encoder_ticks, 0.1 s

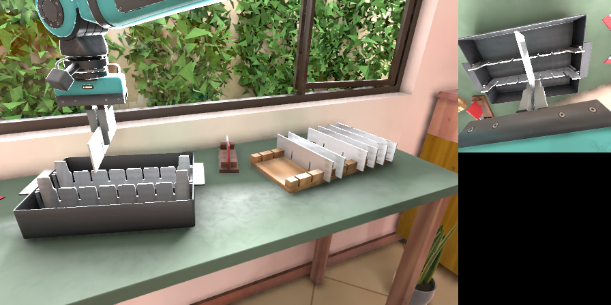R joints -35 18 82 -3 78 58, 712 440 906, 5 -3 -100, 39 92 -1, 2. Camera 153 513 1103, 76 -50 -41, -55 -84 0
1651,2256,2985,2014,2931,2712,2

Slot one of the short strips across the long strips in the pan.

1618,2320,2899,2009,2953,2779,0
